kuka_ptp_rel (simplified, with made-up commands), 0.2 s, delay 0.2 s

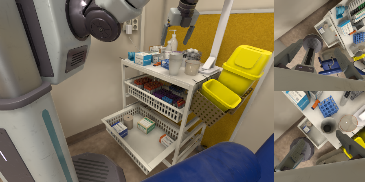R joints 30 131 -25 130 -45 27 -70, 346 -437 983, 42 14 -90, 33 -94 1, 104. L joints 154 -16 -147 63 -29 86 -172, 499 -54 1145, 0 0 -100, 0 -100 0, 104. Torso joints 571. Camera -341 -365 1064, 88 13 -46, 16 -99 2

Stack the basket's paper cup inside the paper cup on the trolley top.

R: PTP_REL {A1 2.10, A2 -0.64, A3 0.33, A4 1.04, A5 -2.06, A6 0.47, A7 0.56}
L: PTP_REL {A1 -0.05, A2 0.03, A3 0.11, A4 0.19, A5 -0.06, A6 -0.23, A7 0.03}
SET_torso({t1 1.2})
